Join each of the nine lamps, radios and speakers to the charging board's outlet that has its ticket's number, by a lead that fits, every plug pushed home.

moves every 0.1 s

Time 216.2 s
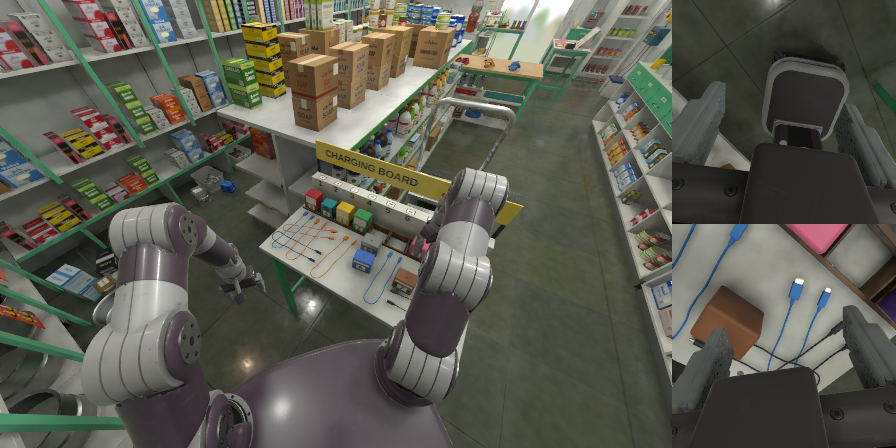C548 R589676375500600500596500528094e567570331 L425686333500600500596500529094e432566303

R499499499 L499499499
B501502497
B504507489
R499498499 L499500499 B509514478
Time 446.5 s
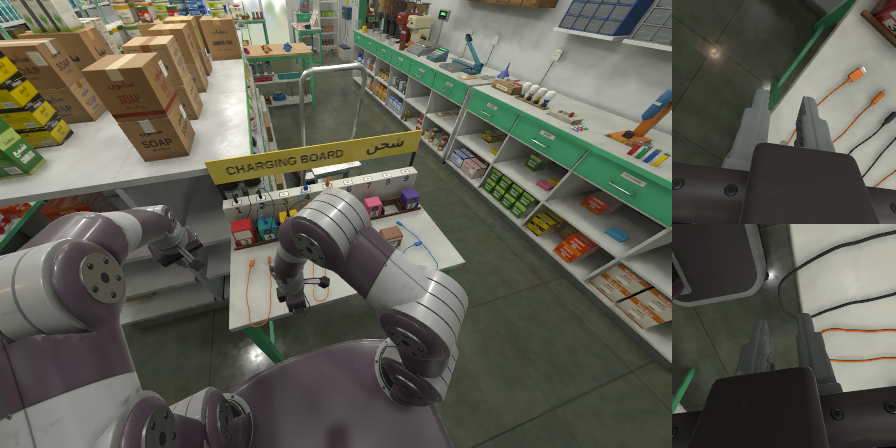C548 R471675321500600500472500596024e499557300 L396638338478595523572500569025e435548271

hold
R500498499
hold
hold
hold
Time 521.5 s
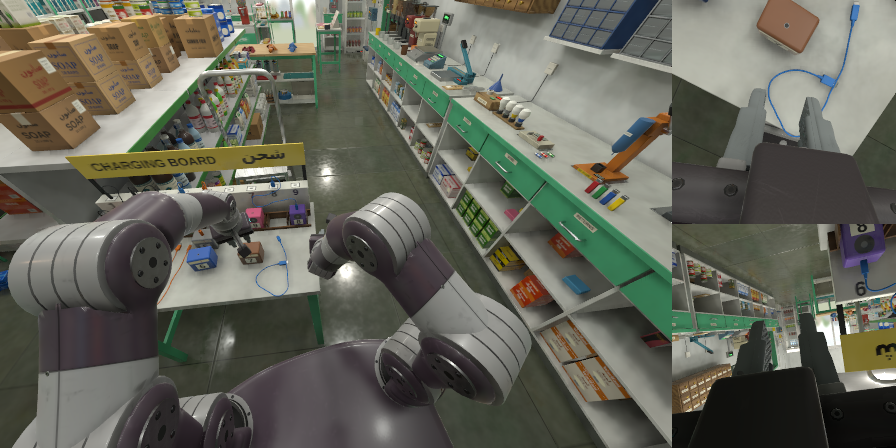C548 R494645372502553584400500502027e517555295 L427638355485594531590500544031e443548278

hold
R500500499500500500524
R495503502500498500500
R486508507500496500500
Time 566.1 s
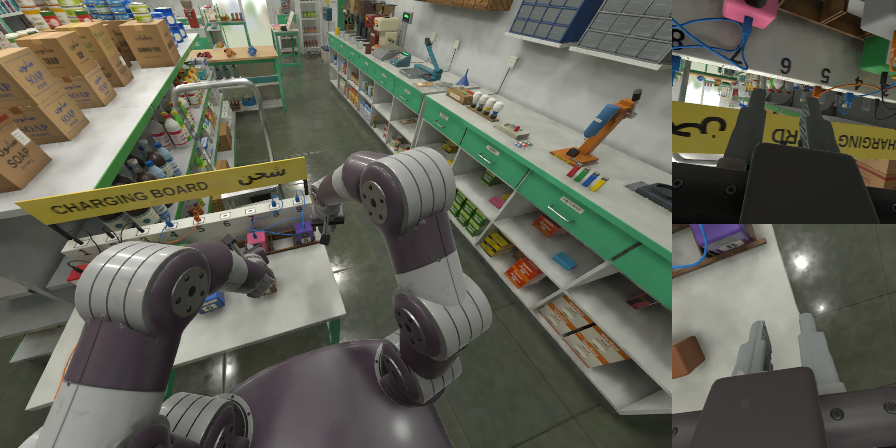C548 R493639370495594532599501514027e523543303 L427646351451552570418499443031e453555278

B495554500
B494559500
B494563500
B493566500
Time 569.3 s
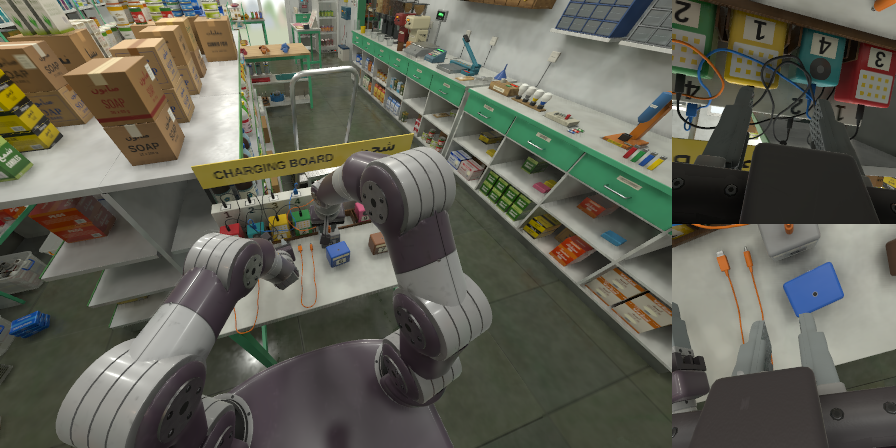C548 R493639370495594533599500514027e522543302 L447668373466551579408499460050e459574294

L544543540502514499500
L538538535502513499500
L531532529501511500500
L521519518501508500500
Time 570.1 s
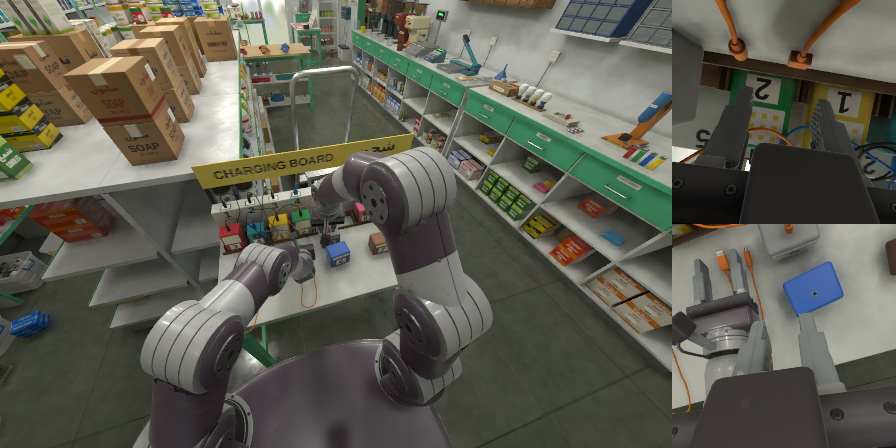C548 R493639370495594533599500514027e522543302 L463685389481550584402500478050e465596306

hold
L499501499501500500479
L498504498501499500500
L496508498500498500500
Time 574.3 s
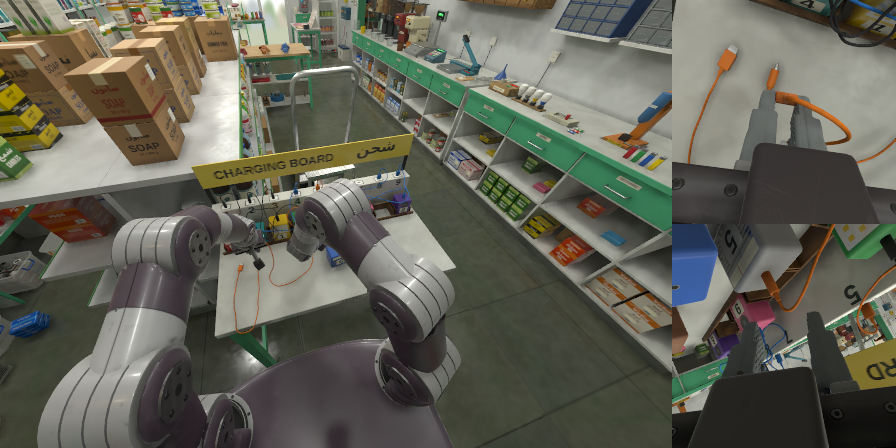C548 R487657385516558580411473537039e501563312 L428664364483592536591501541016e443563294

R461521499506457473500 L501498499501497498500
R467529500505466479500 L501499499
R475536501504476486500
R486537503503487493500
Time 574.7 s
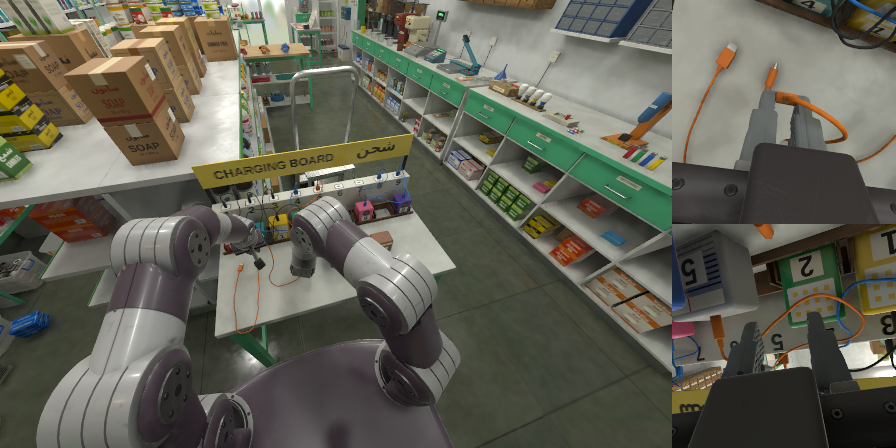C548 R474671386495551586400499495039e495575316 L428664364483592536591500542016e443562293

R495536504
R500532503500498500500
R501524503
R501513501
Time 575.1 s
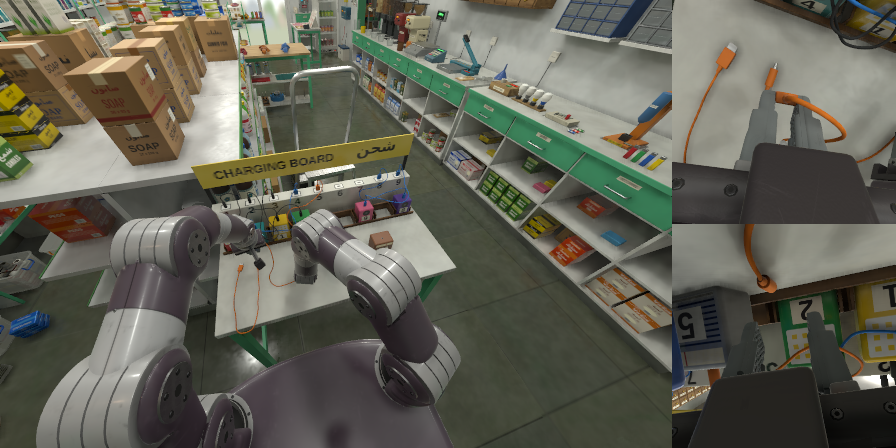C548 R474682387493550586400501492039e492588320 L428664364483592536591500542016e443562293

R501504499
hold
hold
R502502503500501500488
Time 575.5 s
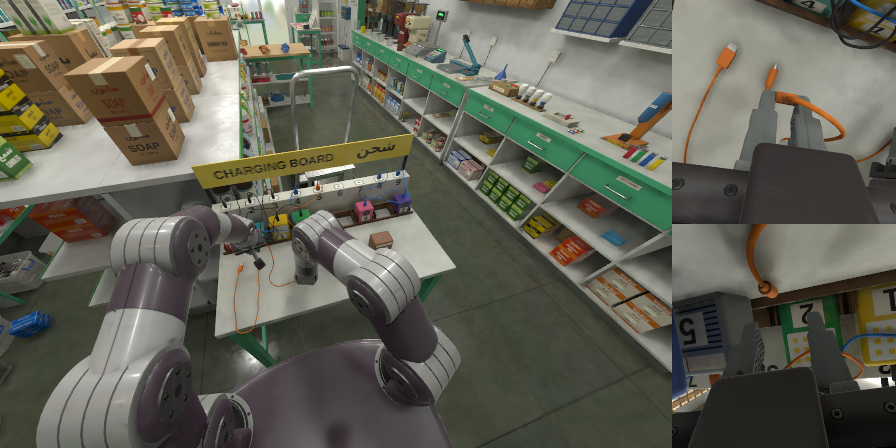C548 R474684388493550586400500492039e492589321 L428664364483592536591500542016e443562293

R503505506500502500500
R504508508501502501500
R504510508501502501500
R503511505500502500500
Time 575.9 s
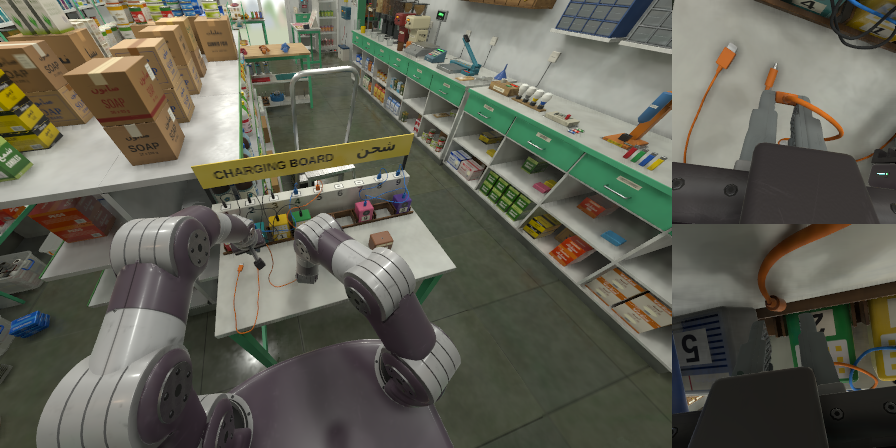C548 R475687391495550587400500495027e492593323 L428664364483592536591500542016e443562293

R502510502
R501507500
R500504499
R500503499
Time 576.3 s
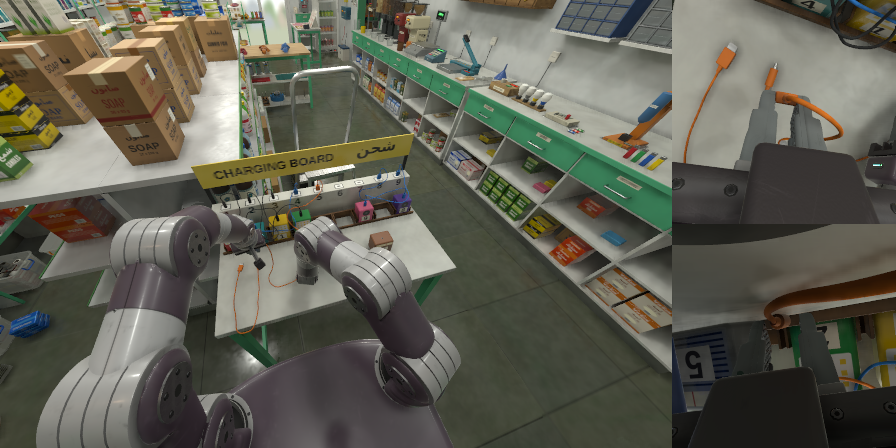C548 R476691392496550586400500496027e492597324 L428664364483592536591500542016e443562293

R501502499
R501501499
hold
hold
R501500499500500500474
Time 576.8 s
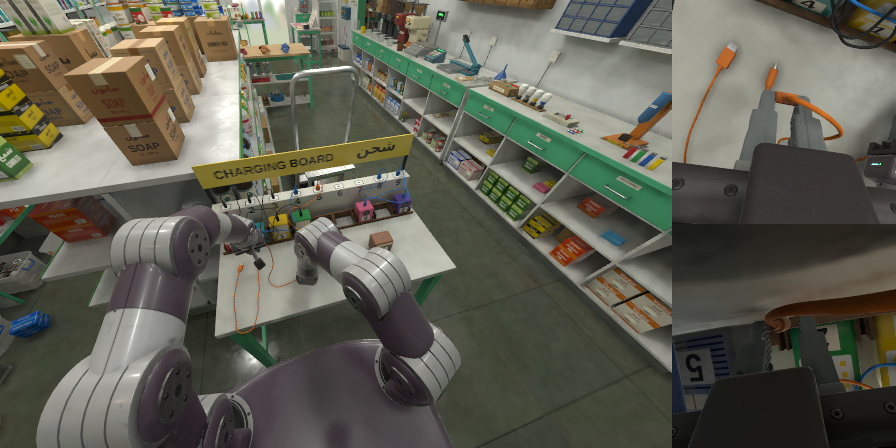C548 R476692392496550587400500496027e492598324 L428664364483592536591500542016e443562293

hold
hold
hold
hold
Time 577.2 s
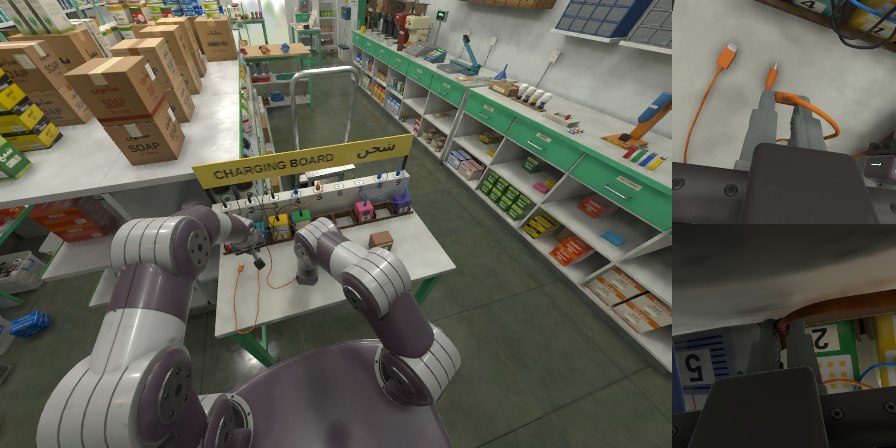C548 R476692392496550587400500496011e492598324 L428664364483592536591500542016e443562293

hold
R501492496
R501483493
R501469489
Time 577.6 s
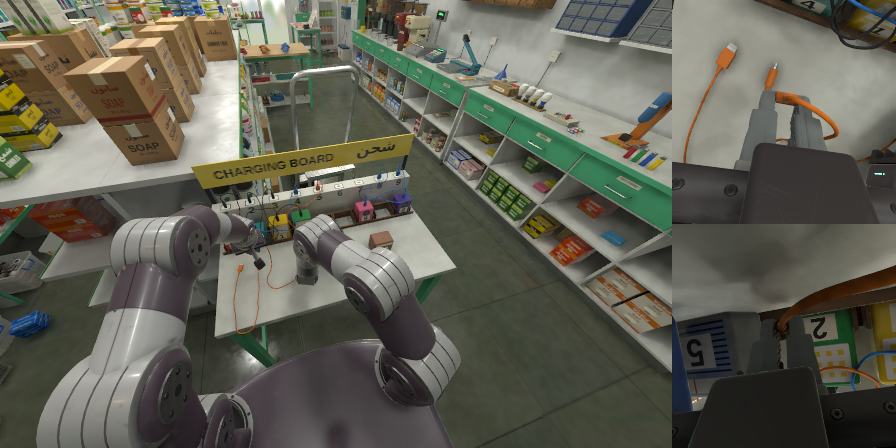C548 R476687389496550586400500495011e492594322 L428664364483592536591500542016e443562293

R502459485
R505453484500503502500
R510453486499509504500
R521459491498519510500
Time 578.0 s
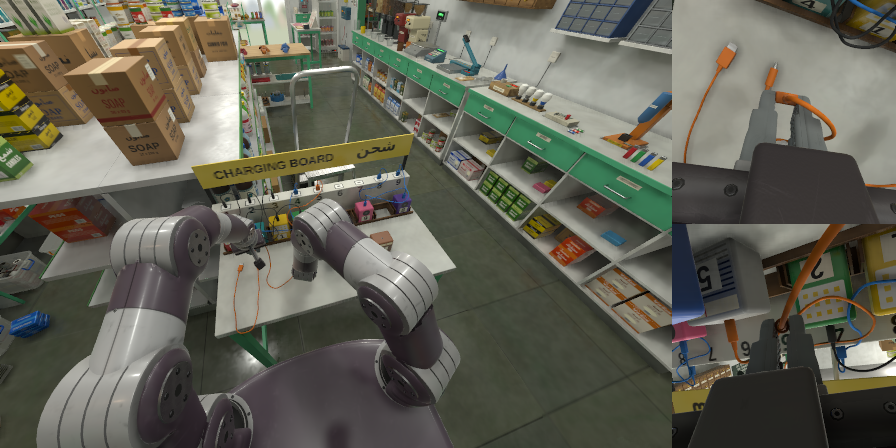C548 R479668384501551586400495504011e495576315 L428664364483592536591500542016e443562293

R532466496498529516500
R540474500498539523500 L500497499
R541480501497545528500 L501493497
R536482500497547531500 L501488493499500500500
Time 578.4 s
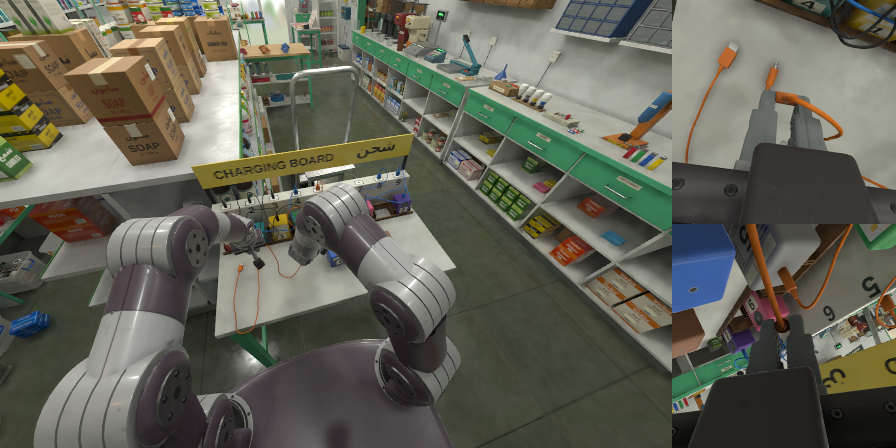C548 R495658383528560575426463557011e501565312 L428662363483592536591500542016e443562292

R529482498498547532500 L501484490498500499500
R520482495499546533500 L500481488
R512482493500546533500 L500477488498499499500
R505482491501545534500 L501476487
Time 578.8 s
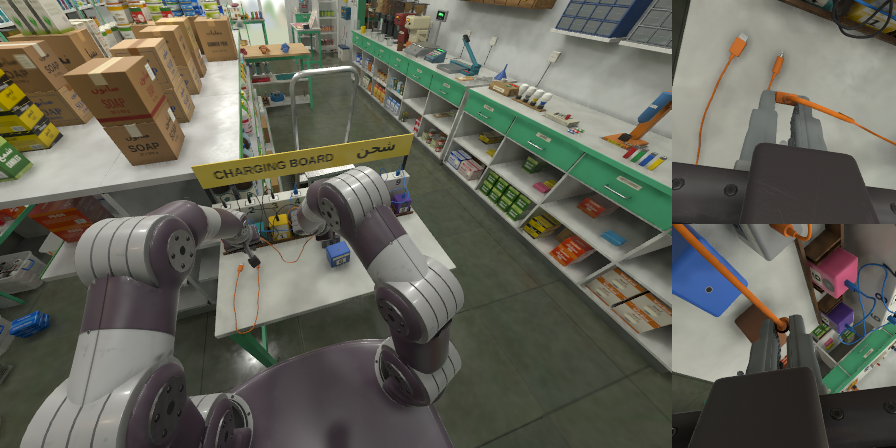C548 R503651381537577552501444583011e508557312 L428653359484593534590500543016e443556287

R499483489501545535500 L501476486498500499500
R494483487501544536500 L501476486497500499500
R489483486501544537500 L501476487
R486483485501543536500 L501479488498499499500
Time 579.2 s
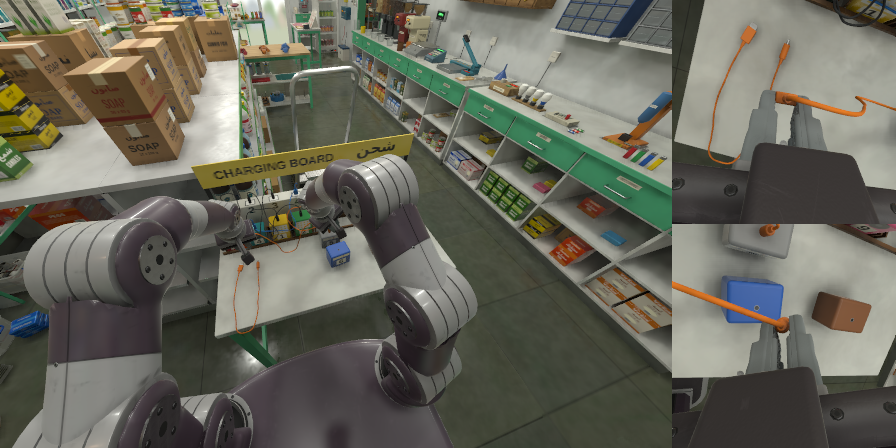C548 R499644376519592535575464556011e515550309 L429643354486594532590500543016e443549280

R486484484501540535500 L500482489498499499500
R487486486501533529500 L500487493
R491490490500524522500 L500492495499500500500
R495495494500514513500
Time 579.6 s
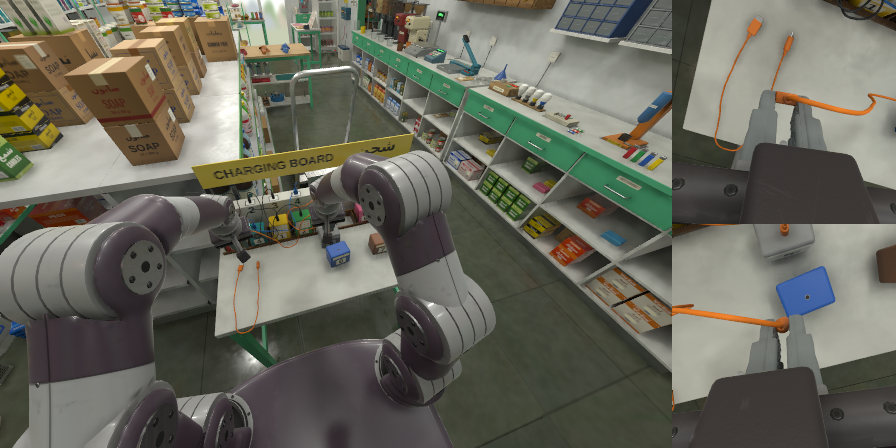C548 R494639371497595532598497517011e521545303 L428639351486594530590500543016e444547276

R498497497500506506500
hold
hold
hold
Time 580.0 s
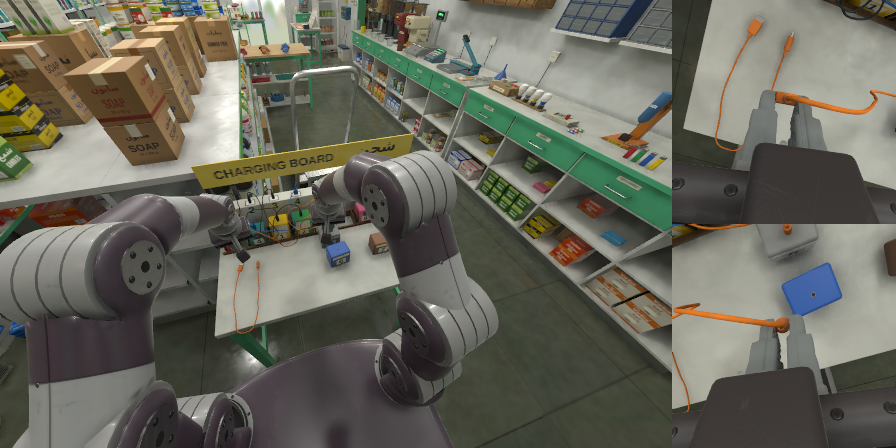C548 R494639371495595532599500514011e522544302 L428639351486595530590500543016e444547276

hold
hold
hold
B499498500
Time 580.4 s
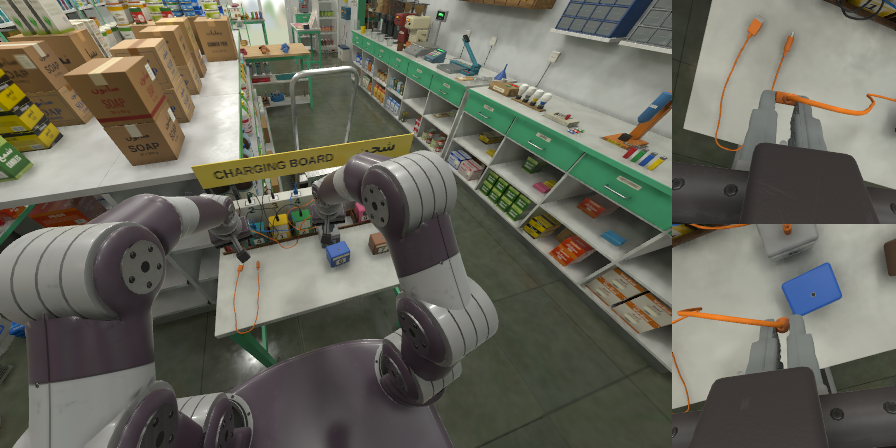C548 R494639371495595532599500514011e522544302 L428639351486595530590500543016e444547276

B498490500
B496479500
B494468500
B491458501
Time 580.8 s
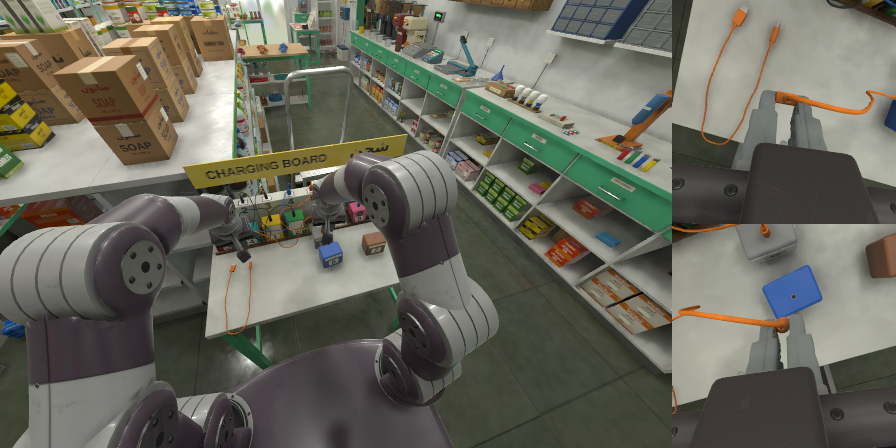C548 R495639371496595532599499514011e524544302 L429639351486595530590499543016e446547276

B489449501
L502498499 B488443501
B488439500
B487436500
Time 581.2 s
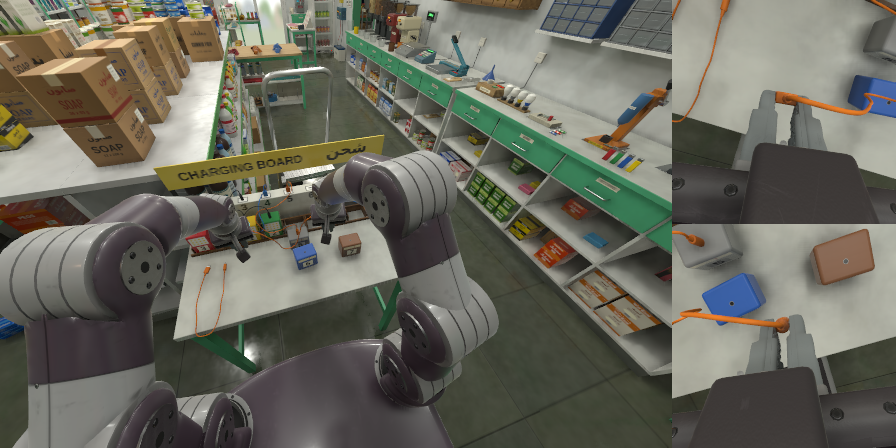C548 R494639371495595532599500514011e519544301 L429639351486594530590500543016e440547276

B486435501
B486435501
B488439500
B489444500
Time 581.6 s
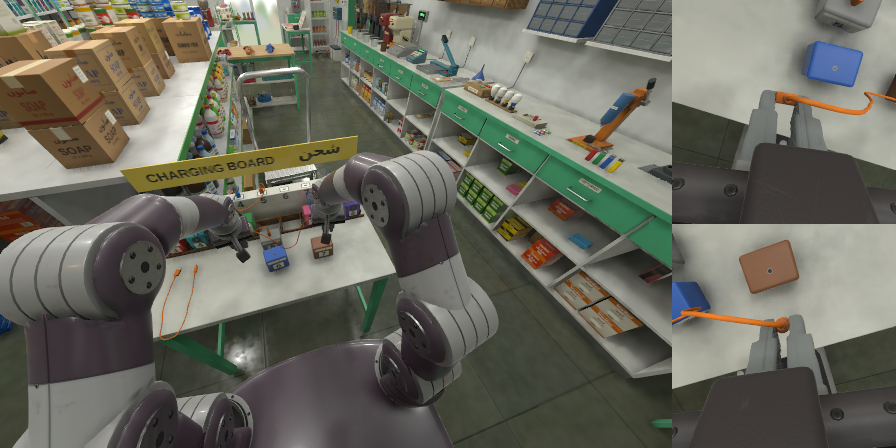C548 R494639371495594532599500514011e518544301 L428639351486594530590500543016e440547276

B490452501
B492461501
B494470500
B496481500
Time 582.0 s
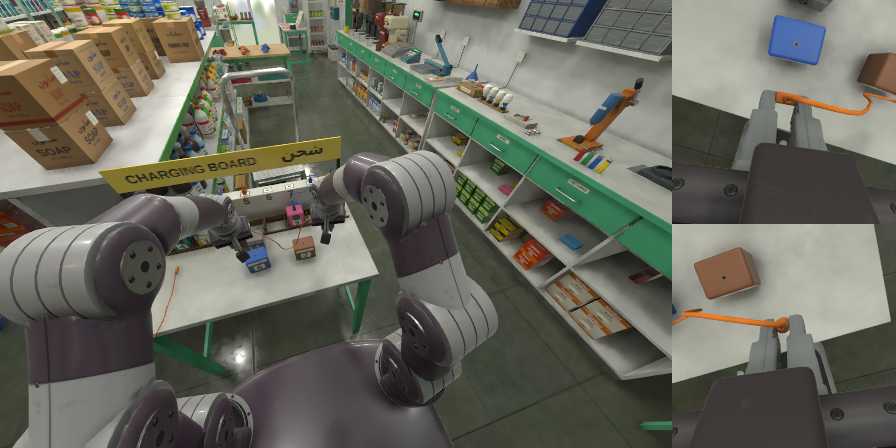C548 R493639371495595532599500514011e520544301 L428639351486594530590500543016e441547276

R498499499
hold
hold
B500500500
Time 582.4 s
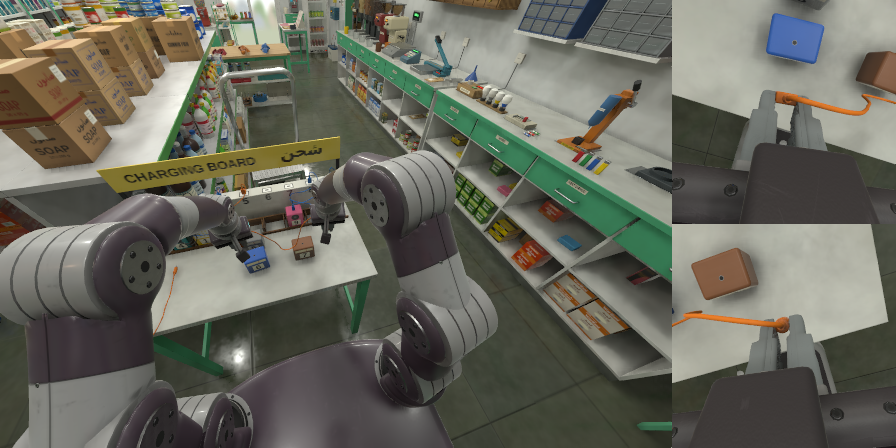C548 R494639371496595532599500514011e523544302 L429639351486595530590500543016e444547276

hold
R501499498
R490499497503498501500 L495500504501499501500
R477499496506496501500 L487502509502497501500
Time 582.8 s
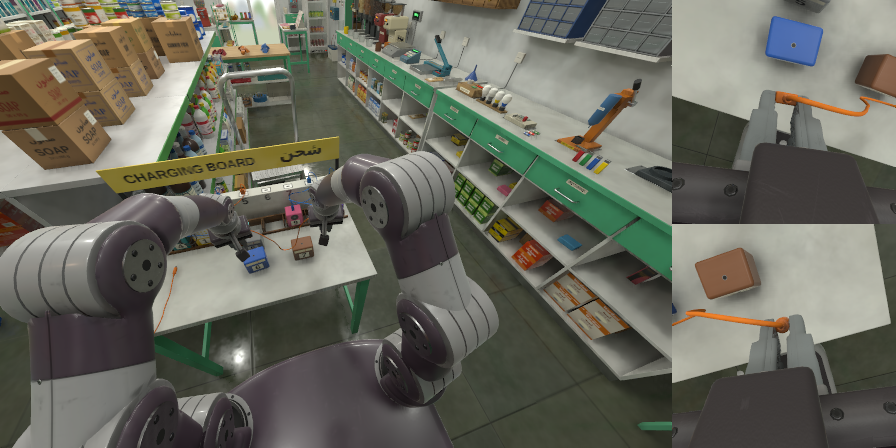C548 R492639370495594534599500515011e521544301 L427639352485594530590500544016e443547277

R462501501509494502500 L484503511502497501500
R451505508511492503500 L485502510502497501500
R452522515510492503500 L491501506
R461539519509494502500 L497500502
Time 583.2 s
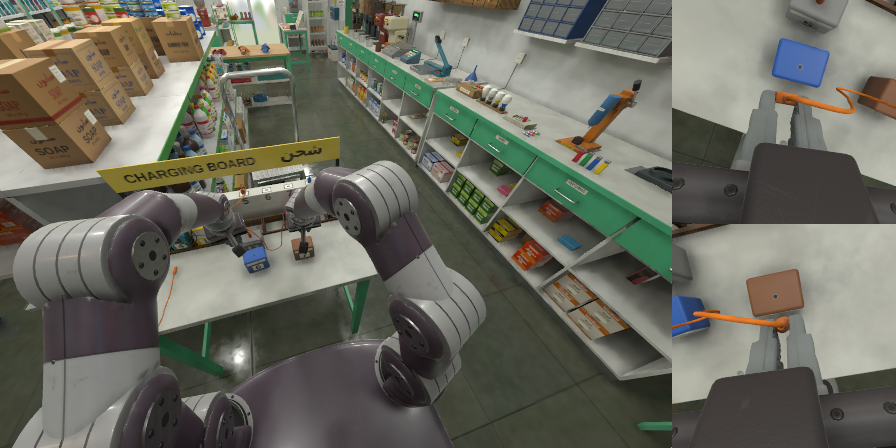C548 R472646375488588546597499526011e513549304 L422640356483594531588500547016e442549280

R476550517506496502500
R490552511
R499540505
R502525501
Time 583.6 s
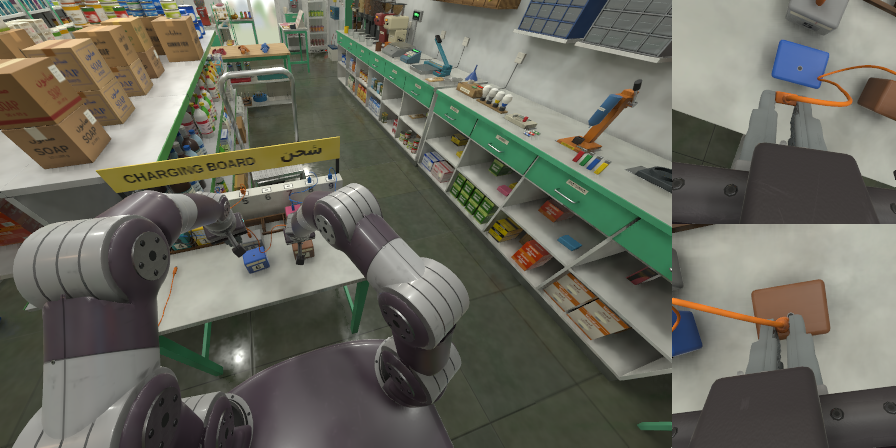C548 R467665379486586549596500528011e506565312 L422640356483593531588500547016e442549280

R502510499
hold
hold
hold
hold
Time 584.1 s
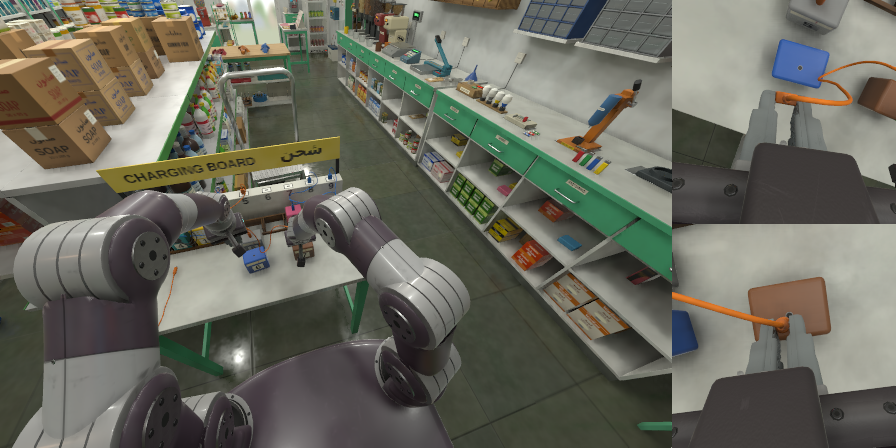C548 R468667379486586549596500528011e506567312 L422640356483593531588500547016e442549280

hold
hold
R501499500 L502498499
hold
L501499499
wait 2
R501500499
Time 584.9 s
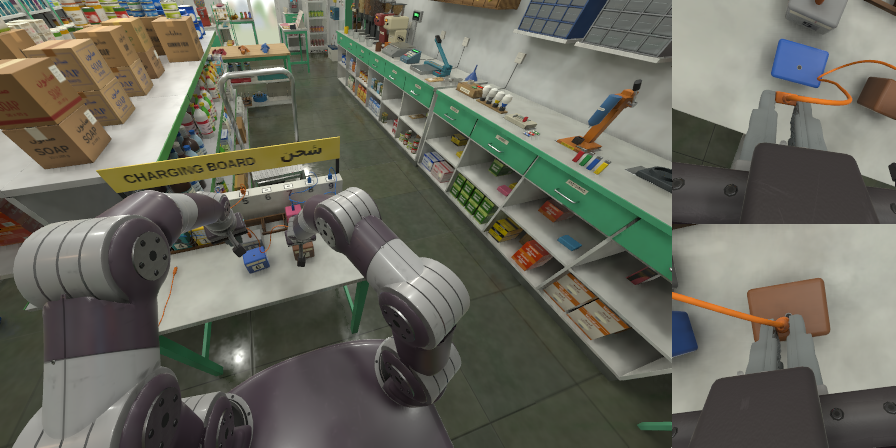C548 R468667380486586549596500528011e506567312 L422640356483593531588500547016e442549280

R501502500
R501503501
R501503502
R501503502
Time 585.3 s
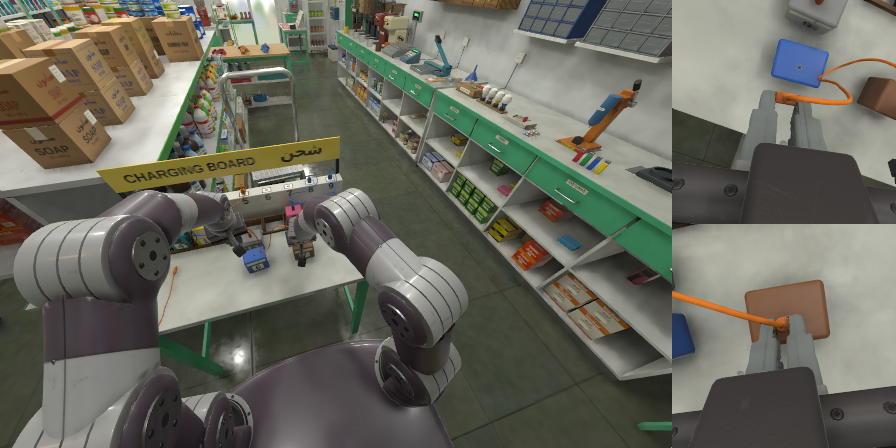C548 R468668381486586549596500528011e505568313 L422640356483593531588500547016e442549280

R501504501
R501504501
R501504500
R501504499
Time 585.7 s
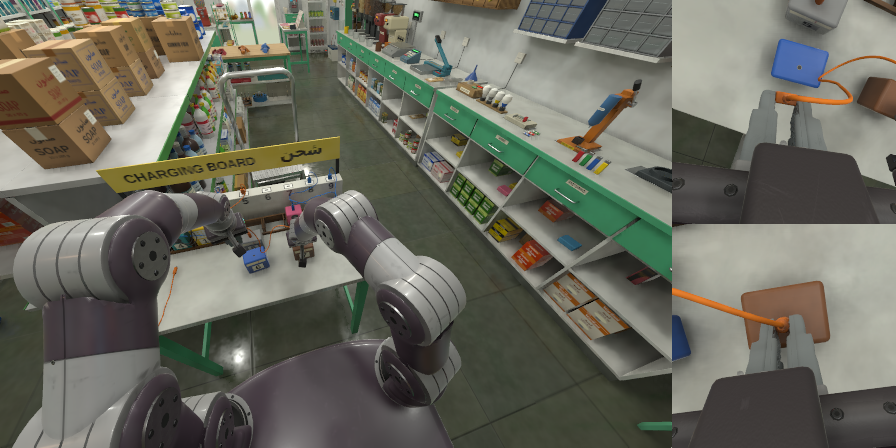C548 R468670381486586549596500528011e505570314 L422640356483593531588500547016e442549280

R501504499
R500504499
R500505499
R500506499
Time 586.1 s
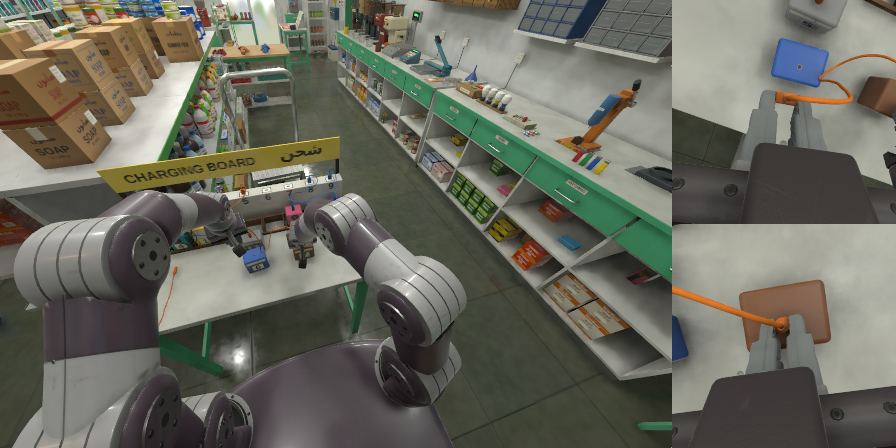C548 R468672381486586550596499528011e505572314 L422640356483593531588500547016e441549281

R501507499
R501508499
R501510499
R501509499
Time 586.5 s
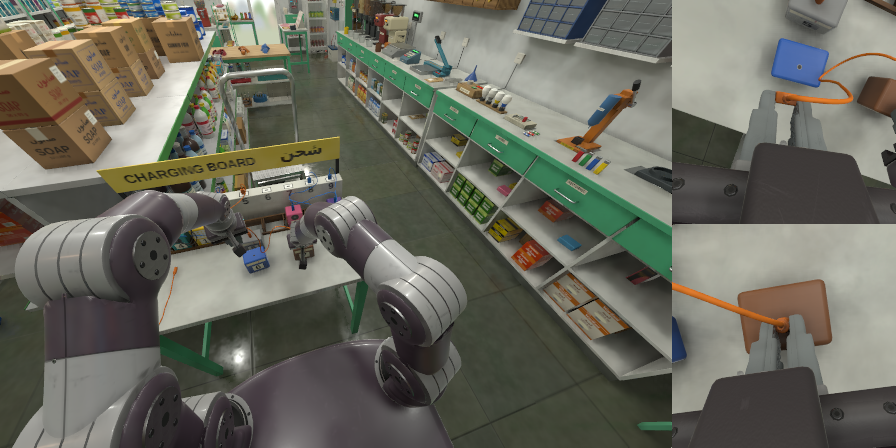C548 R468673382486585550596500528011e505574315 L422640357483593531588500547016e441549281

hold
R501507498
R501505498
R501504498
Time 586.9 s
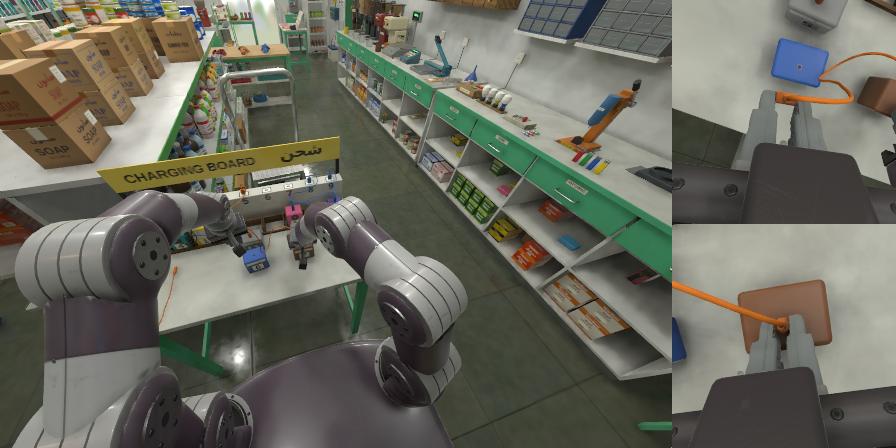C548 R468673382486585550596500528011e505573314 L422640357483593531588500547016e441549281

hold
hold
R501501498499500500515
R501499498
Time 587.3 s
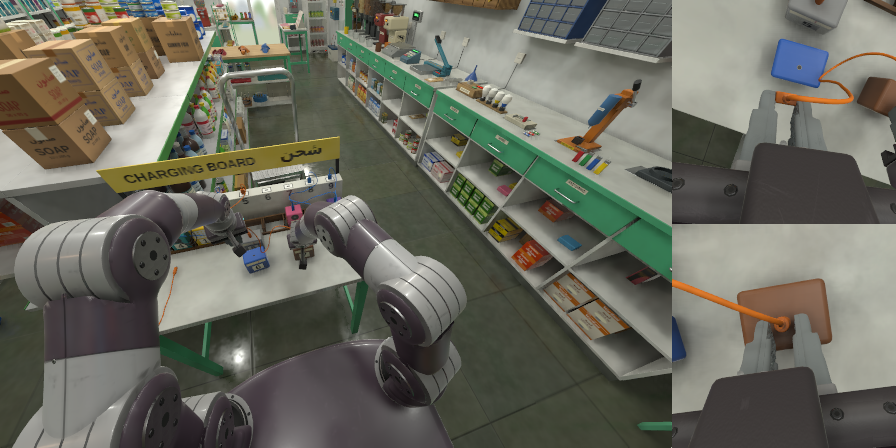C548 R468673381486586550596500528026e505573314 L422640356483593531588500547016e442549280

hold
R501495497
R503487491
R507476484499501500500
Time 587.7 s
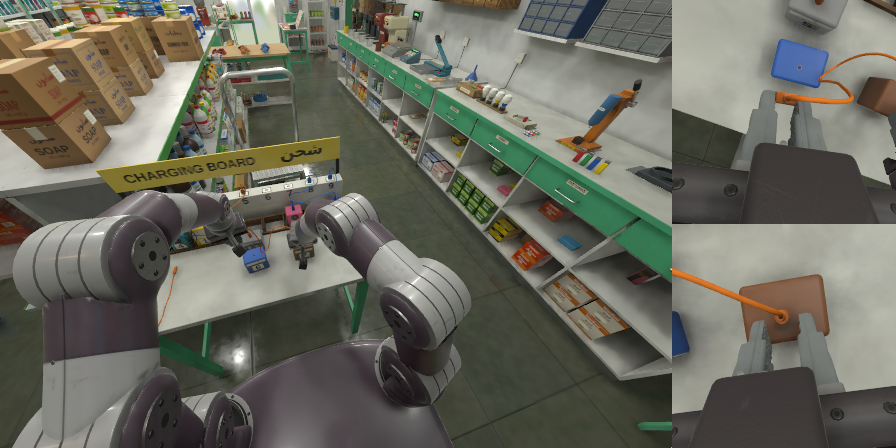C548 R469669379486586549596500528026e506571313 L422640356483594531588500547016e442549280

R521460479496503499500 L501499498
R536446479493505498500 L502499498
R550441484489508497500 L504499497
R555446490486509497500 L506498495500501500500
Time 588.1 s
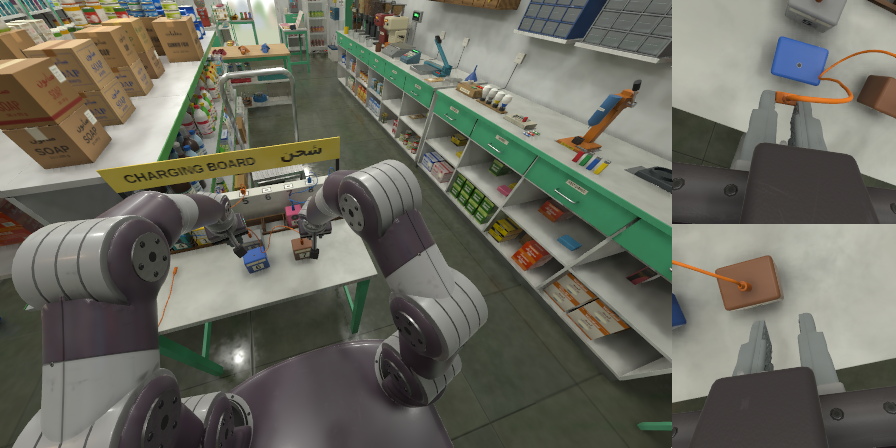C548 R486647372492591540598500519026e515550306 L423640356483593531588500547016e442549280

R541462494487507498500 L508498494
R523479497492504498500 L510497494499502499500
R511490499496502498500 L510497493
L509498492499502499500
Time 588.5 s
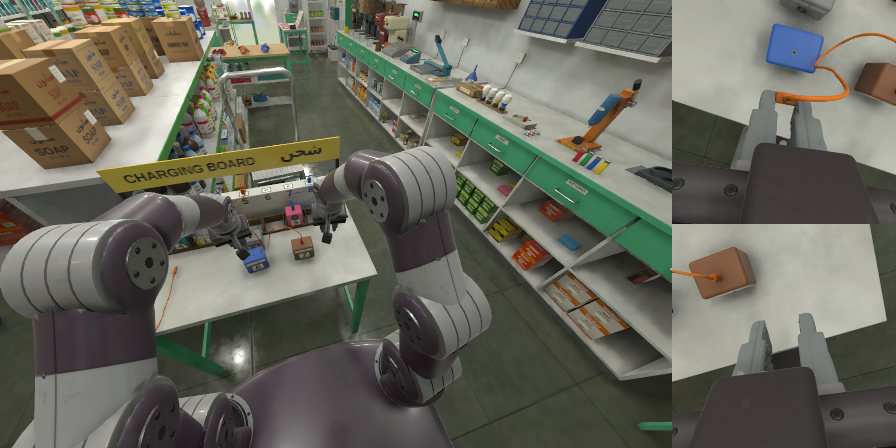C548 R495639371495595531599500514026e522543302 L427639353485594531589500545016e443547278

L508498493499502499500
L507498494
L505498496499501500500
hold
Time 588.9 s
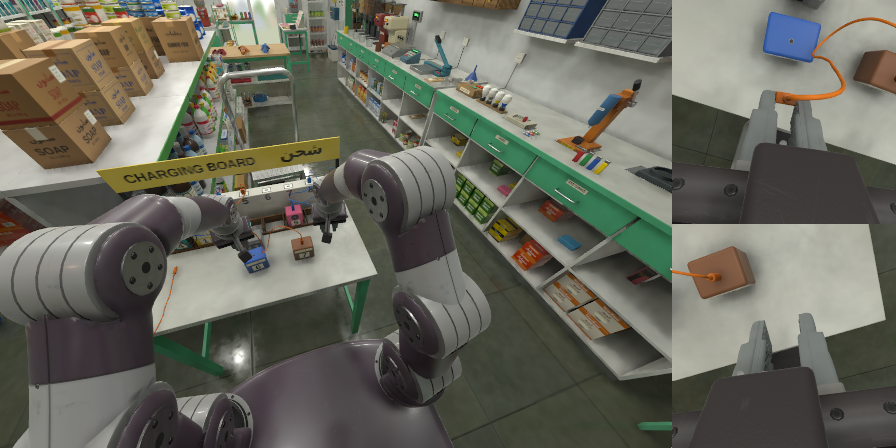C548 R495639371496595531599500514026e522543303 L429639351486594530590500543016e444547276

L501499499
hold
hold
hold
B504499500
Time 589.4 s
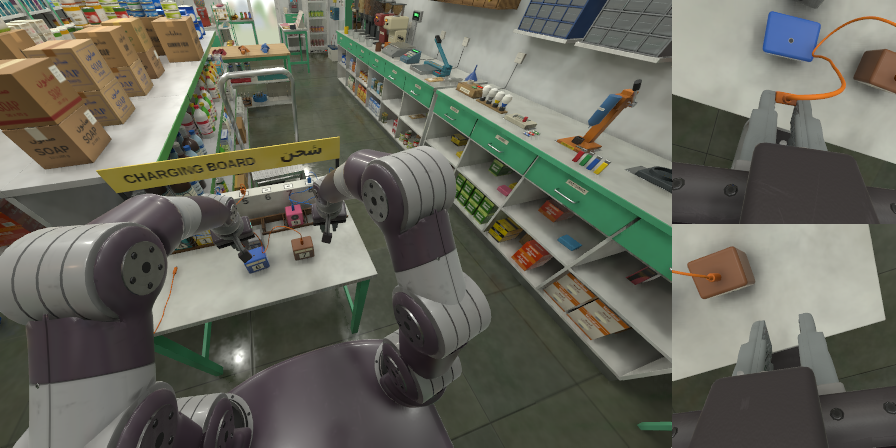C548 R495639371496595531599500514026e522543303 L430639351486594530590500543016e444547276

B515497500
B530494501
R500502504 B543492501
B550490500
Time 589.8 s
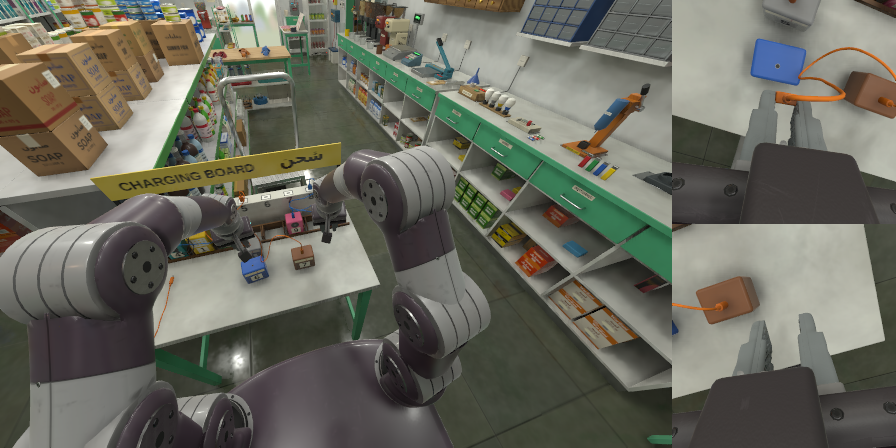C548 R495639372496595531599500514026e522543301 L429639352486594530590500543016e444547275

B550490500
B543492501
B530495501
B513497500
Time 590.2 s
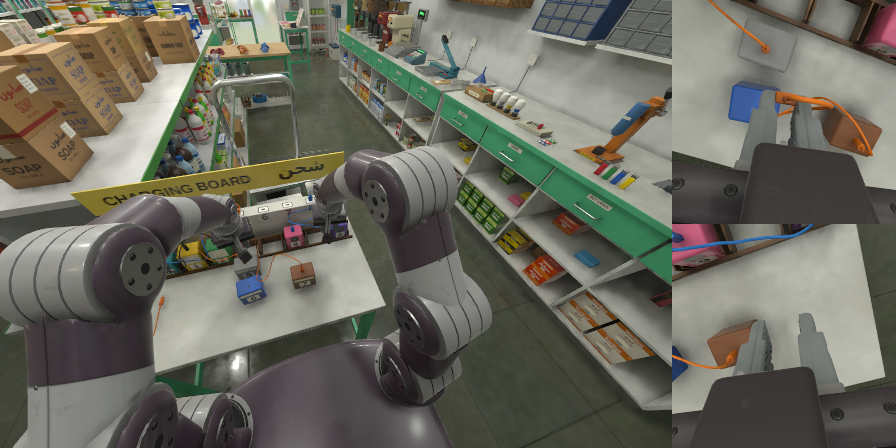C548 R495639369496595531599500514026e523543299 L430639350486595529590500543016e444546272

hold
hold
hold
hold
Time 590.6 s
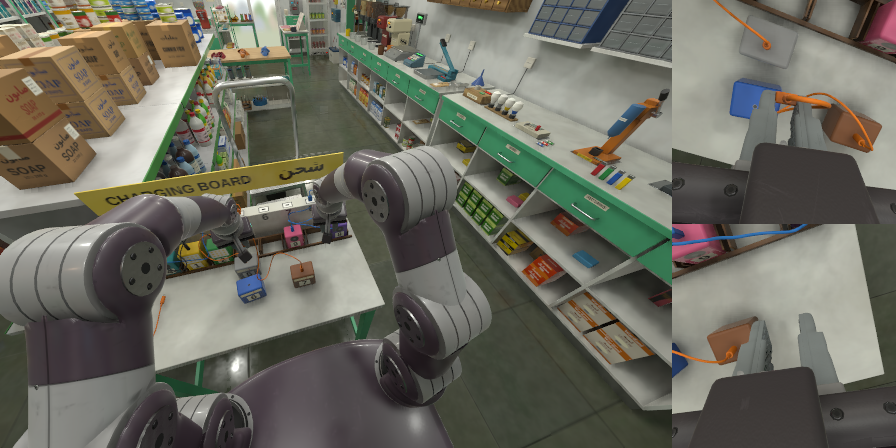C548 R495638371496595531599500514026e522543304 L429638351486594530590500543016e444546277

hold
hold
hold
R520499508502506500500 L513498502502501501500
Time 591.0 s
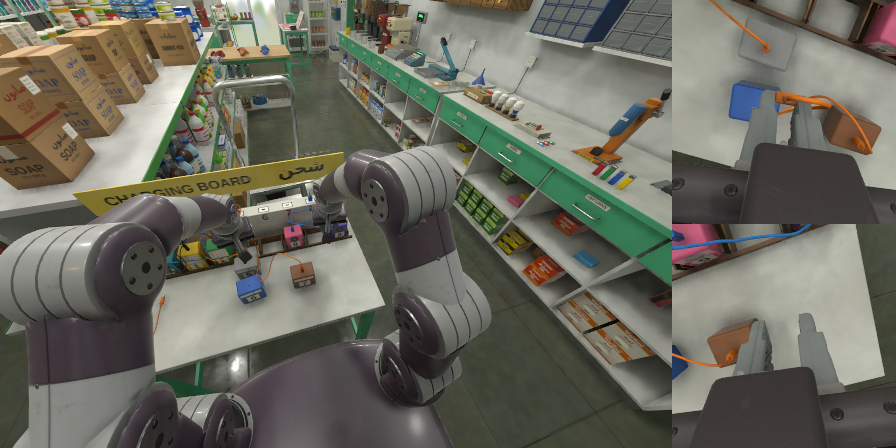C548 R496639371496595531599500513026e522543303 L430639351486594530590500543016e444546276

R539501520503512500500 L527499508503503501500
R547503524503514501500 L547499515505505502500
R545502522503513500500 L564499522507506502500
R529500513502508500500 L570498531509507502500
